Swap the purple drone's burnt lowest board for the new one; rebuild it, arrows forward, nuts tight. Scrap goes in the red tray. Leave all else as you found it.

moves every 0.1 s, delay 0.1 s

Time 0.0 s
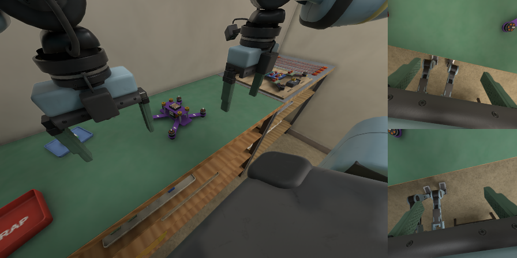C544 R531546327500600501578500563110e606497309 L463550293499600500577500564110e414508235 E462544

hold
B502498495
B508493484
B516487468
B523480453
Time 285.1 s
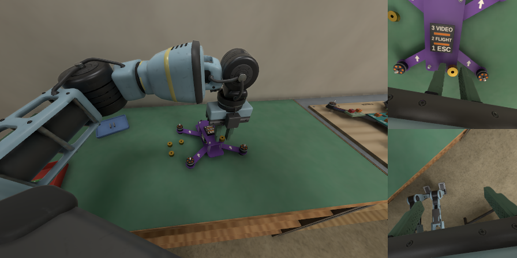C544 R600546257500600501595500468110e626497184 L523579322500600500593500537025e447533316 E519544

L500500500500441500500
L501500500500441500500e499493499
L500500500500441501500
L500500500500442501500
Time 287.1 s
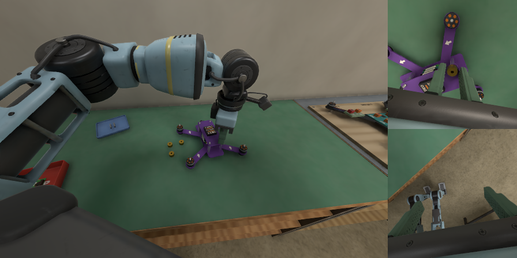C544 R600547257500600501595500468110e626497184 L523579322500600500470501404025e446523315 E519544

hold
L500500500500500500489
hold
hold
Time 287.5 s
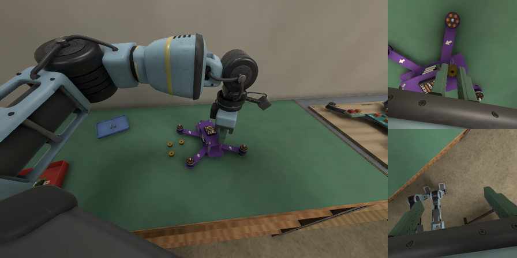C544 R600547257500600501595500468110e626497184 L523579322500600500470500405017e446523315 E519544

hold
L500500500500504500495
L500500500500524500500
L500500500500546500500
L500500500500557500500
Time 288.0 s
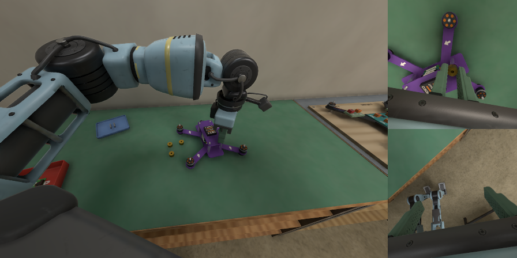C544 R600547257500600501595500468110e626497184 L523579322500600500448500414017e446524315 E519544

L500500500500559500500
L500500500500559499500
L500500500500559499500e500504501
L500500500500559499500
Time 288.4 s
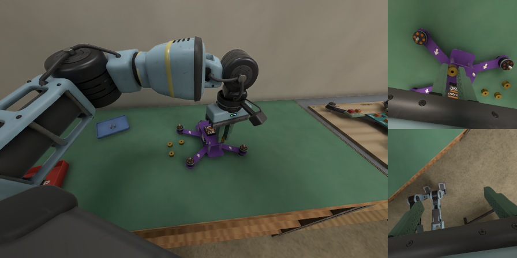C544 R600547257500600501595500468110e626497184 L523579322500600500401500485017e446527316 E519544

L500500500500559499500
L500500500500559499500
L500500500500559499500
L500500500500559499500
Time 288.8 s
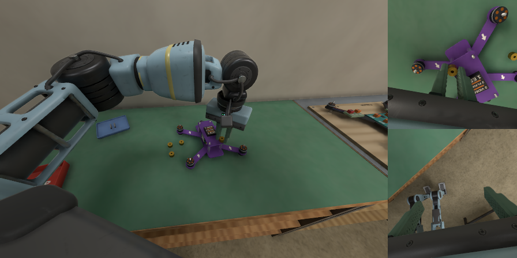C544 R600547257500600501595500468110e626497184 L523580323500600500425500566017e447530316 E519544

L500500500500559499500e499501501
L500500500500558499500
L500500500500558499500
L500500500500559499500
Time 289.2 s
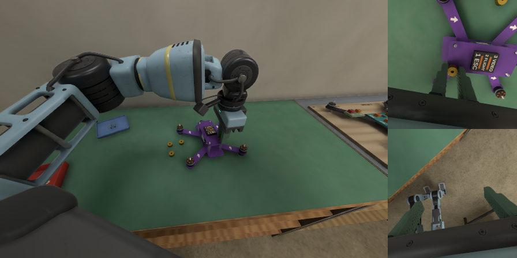C544 R600547257500600501595500468110e626497184 L523579322500600500503500600017e446531316 E519544

L500500500500559499500
L500500500500559500500
L500500500500559500500
L500500500500559499500e499500500
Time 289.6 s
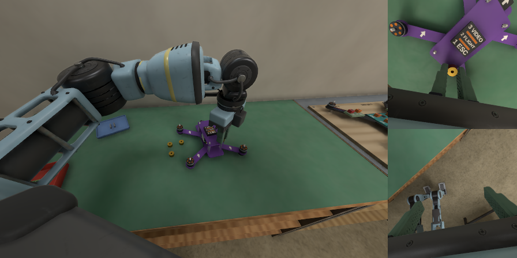C544 R600547257500600501595500468110e626497184 L523580322500600500579500562017e447534316 E519544

L500500500500559499500
L500500500500559499500
L500500500500558500500
L500500500500559499500
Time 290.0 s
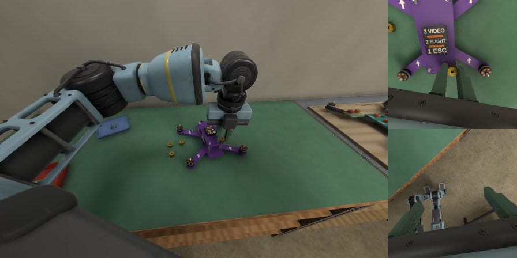C544 R600547257500600501595500468110e626497184 L523580323500600500598500479017e447535317 E519544

L500500500500559499500
L500500500500559499500
L500500500500555499500
L500500500500534499500
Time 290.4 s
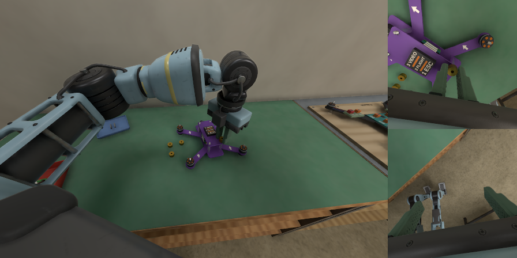C544 R600547257500600501595500468110e626497184 L523580323500600500547500412017e447537317 E519544

L500500500500512500500
L500500500500502500500
hold
L500500500500500500510
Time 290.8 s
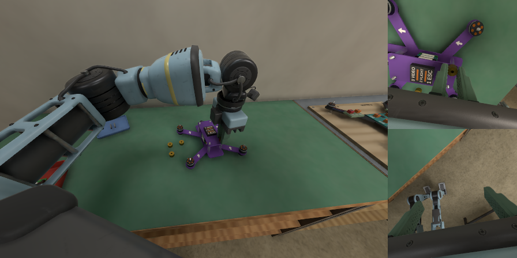C544 R600547257500600501595500468110e626497184 L523580322500600500528500404017e447537317 E519544

L500500500500500500508
hold
hold
L500500500500496500500e500497500
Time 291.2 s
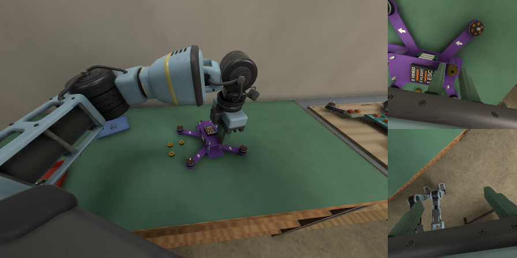C544 R600547257500600501595500468110e626497184 L523580323500600500528500404025e447537317 E519544

L500500500500476500500e499496500
L500499500500454500500
L500499500500443500500
L500500500500441501500
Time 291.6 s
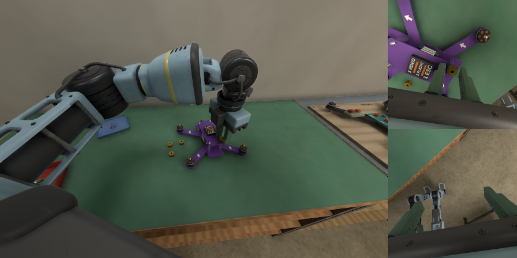C544 R600547257500600501595500468110e626497184 L523579322500600500567500426025e447535317 E519544

L500500500499441501500
L500500500500441500500
L500500500500441500500e500495500
Re501499500 L500500500500442500500
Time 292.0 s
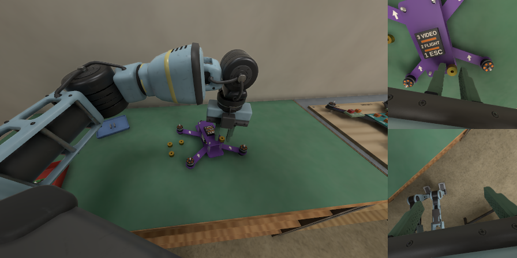C544 R600547257500600501595500468110e626497184 L523579322500600500600500505025e447534316 E519544

L500500500500442500500
L500499500500441500500
L500503500499441501500
L500500501499442500500
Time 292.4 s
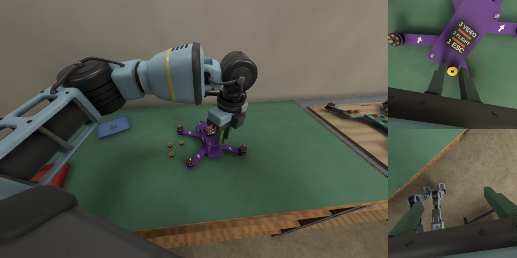C544 R600548257500600501595500468110e626497184 L523580323500600500560500580025e447532316 E519544

L500500500500441500500
L500499500500441501500
L500499499500442501500
L500500500500441500500
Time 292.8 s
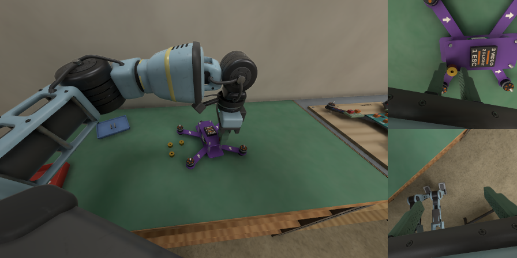C544 R600547257500600501595500468110e626497184 L523580323500600500477500597025e447531316 E519544

L500501500500441500500
L500500500500441501500
L500500500500441501500e500493499
L500500500500441500500
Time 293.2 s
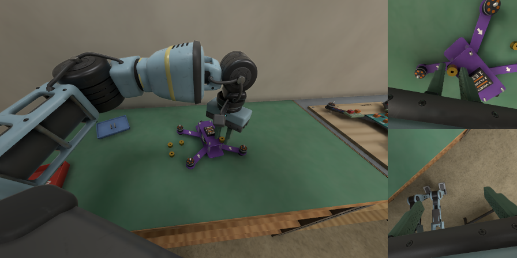C544 R600548257500600501595500468110e626497184 L523580323500600500411500545025e447529316 E519544

L500500500500441500500
L500501500499441500500
L501499500500441500500e499491498
L500500500500442501500
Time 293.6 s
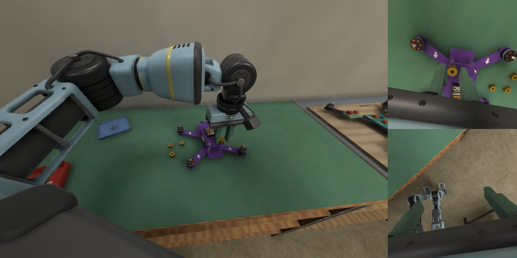C544 R600549258500600501595500468110e626498185 L523581323501600500408500460025e446528316 E519544

L500500499499441501500
L500499500500445500500
L499500500500465500500
L500500500
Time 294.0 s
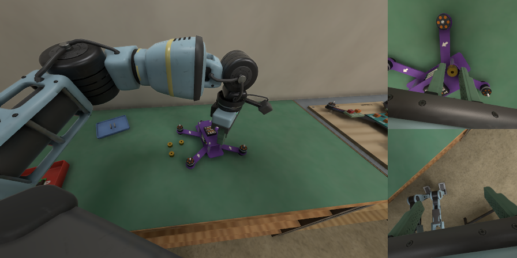C544 R600547257500600501595500468110e626497184 L523580322500600500466500406025e446524315 E519544

hold
hold
L500500500500500500489
hold
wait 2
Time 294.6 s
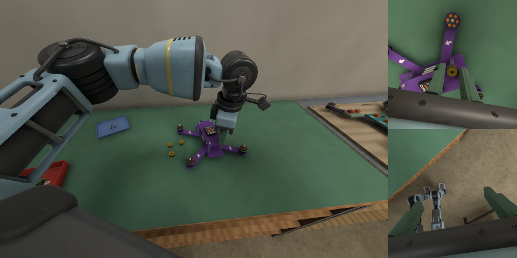C544 R600547257500600501595500468110e626497184 L523580322500600500470500404025e446524315 E519544

hold
hold
hold
L500500500500500500495
L500500500500504500500
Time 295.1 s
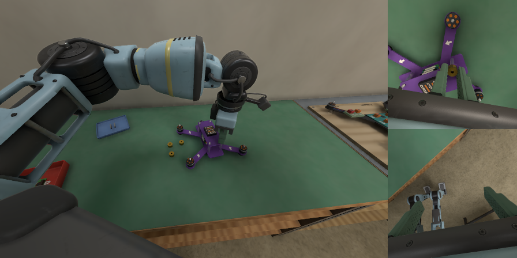C544 R600547257500600501595500468110e626497184 L523580322500600500470500404017e446524315 E519544

L500500500500524500500
L500500500500546500500
L500500500500557500500
L500500500500559500500e501505501
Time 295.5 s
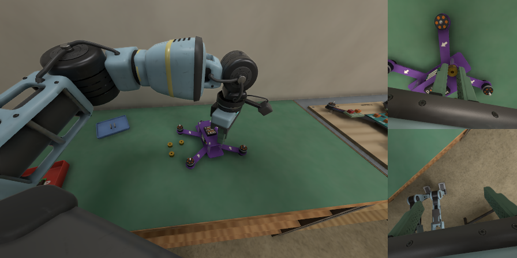C544 R600547257500600501595500468110e626497184 L523580322500600500431500428017e446526315 E519544

L500500501500559499500
L500500501500559499500
L500500500500559499500
L500500500500559499500
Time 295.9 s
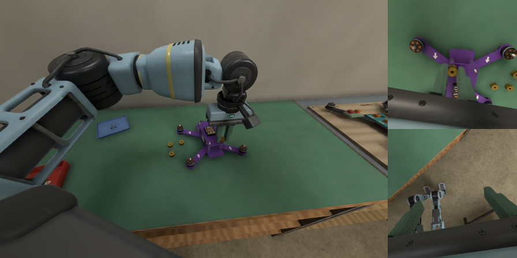C544 R600547257500600501595500468110e626497184 L523580323500600500400500507017e446529316 E519544

L500500500500558499500e499502500
L500500500500559499500
L500500500500559499500
L500500500500559499500
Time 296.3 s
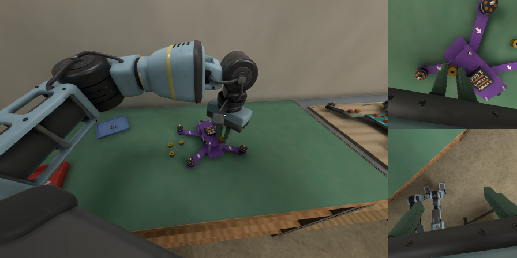C544 R600547257500600501595500468110e626497184 L523580323499600500442500581017e447531316 E519544

L500500500500558499500
L500500500500559499500
L500500500500559499500
L500500500500559499500e499500500
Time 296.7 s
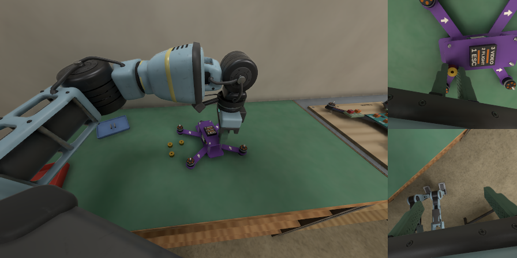C544 R600547257500600501595500468110e626497184 L523580323500600500525500597017e447533316 E519544

L500500500500559500500
L500500500500559500500
L500500500500558499500
L500500500500558499500
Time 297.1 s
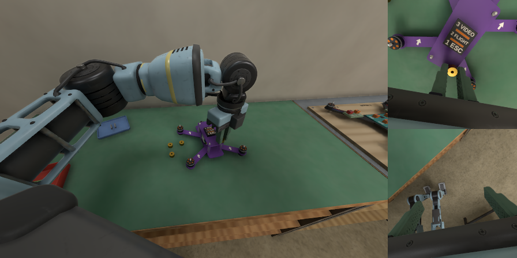C544 R600548258500600501595500468110e626497184 L523581323500600500590500543017e447535317 E519544

L500500500500559499500
L500500500500559499500
L500500500500559499500
L500500500500559499500
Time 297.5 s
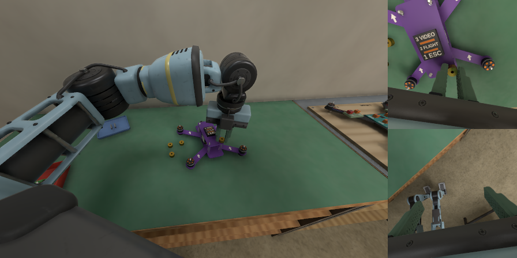C544 R600548258500600501595500468110e626497184 L523581323500600500591500458017e447536317 E519544

L500500500500559499500
L500500500500555500500
L500500500500535500500
hold
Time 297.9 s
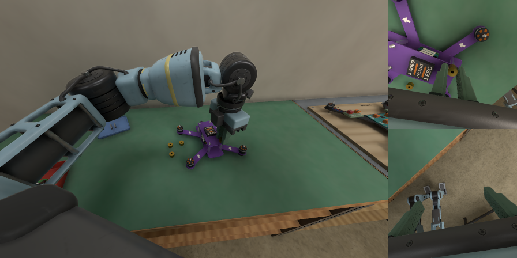C544 R600548258500600501595500468110e626497184 L523581323500600500532500405017e447538317 E519544

hold
hold
L500500500500500500510
L500500500500500500508
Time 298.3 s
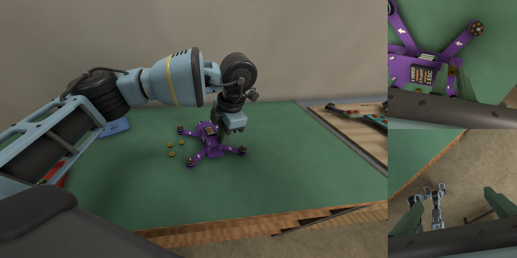C544 R600548258500600501595500468110e626497184 L523581323500600500528500404023e447538317 E519544

hold
hold
L500500500500487500500e498496500
L500500500500464500500
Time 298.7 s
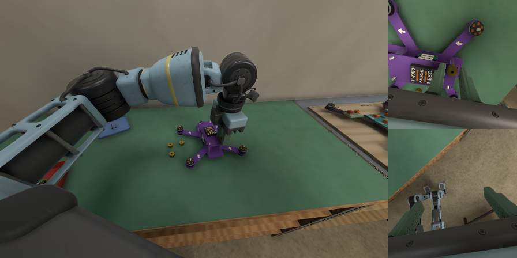C544 R600548257500600501595500468110e626497184 L523581323500600500535500406025e447537317 E519544

L500499500500447500500
L500499500500442500500
L499500500500441501500
L500500500500441501500
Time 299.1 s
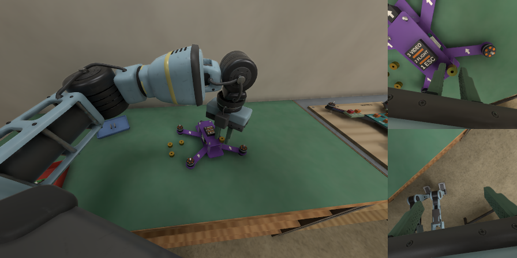C544 R600547257500600501595500468110e626497184 L523580323500600500592500462025e447535317 E519544

L500500500500441500500e499496500
L500500500500441500500
L500500500499441500500
L501500500499441500500
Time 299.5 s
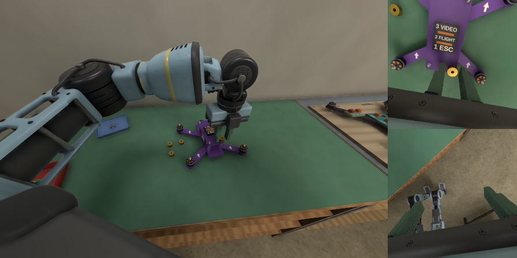C544 R600546257500600501595500468110e626497184 L523579322500600500588500547025e447533316 E519544

L500501500500442500500
L500500500500442501500e498493499
L500500500500441501500
L500499500500441500500
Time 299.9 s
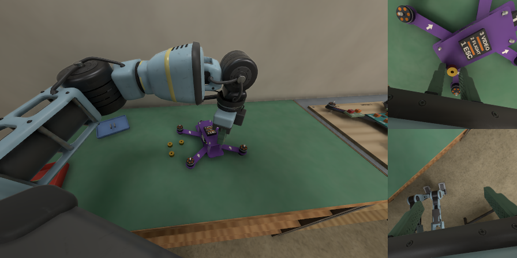C544 R600547257500600501595500468110e626497184 L523580323500600500521500598025e447532316 E519544

L500501499500441500500
L500500500500441501500
L500500500500441501500
L500500500500441500500
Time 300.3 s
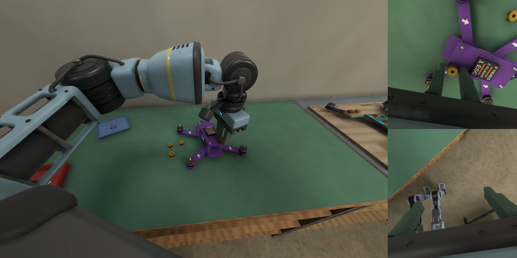C544 R600548257500600501595500468110e626497184 L523580323500600500438500578025e447531316 E519544

Re500500499 L500500500500442500500e499493499
L500500500500442500500
L500499500500441500500
L500500500499441501500
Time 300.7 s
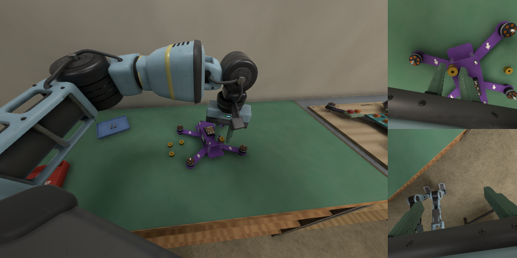C544 R600547257500600501595500468110e626497184 L523580323500600500400500502025e446528316 E519544

L500500500499441501500
L500500500500441500500
L500500500500441500500e500489498
L500500500500441501500
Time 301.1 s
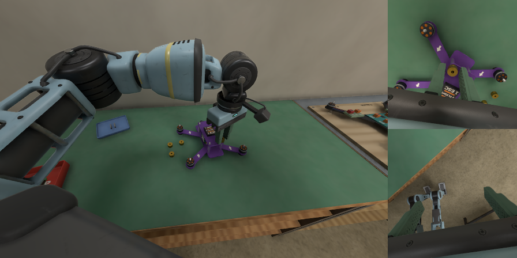C544 R600547257500600501595500468110e626497184 L523580323500600500434500425025e446526315 E519544

L500500500500455501500
L500500500500478500500
L500500500
hold
